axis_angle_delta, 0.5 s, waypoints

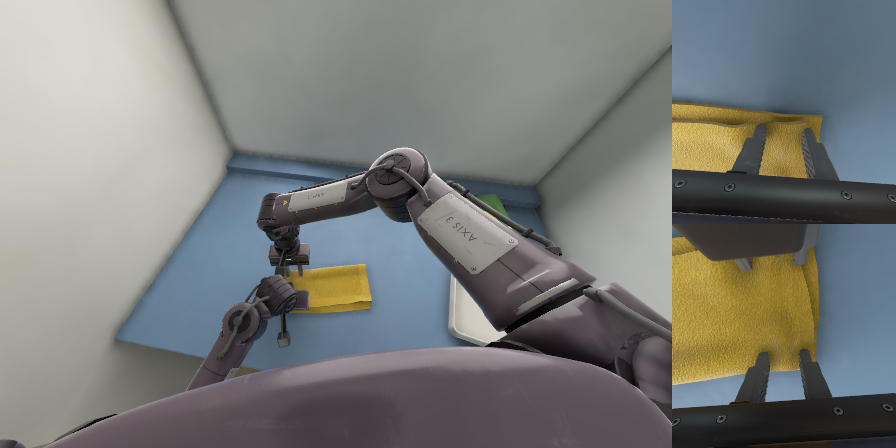R 447 73 18, -12 2 -99, 12 99 0, 30. L 344 83 19, 20 -2 -98, 11 99 0, 37. Base. Camera 126 -11 690, 59 -9 -80, -16 -99 0

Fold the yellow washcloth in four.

right position: 0.0 0.0 -0.4; rotation: -0.31 0.81 0.49 0.1; gripper: 2.3
left position: 0.0 0.1 -0.3; rotation: -0.58 0.81 -0.02 0.1; gripper: 3.1
base: 0.0 0.0 0.0
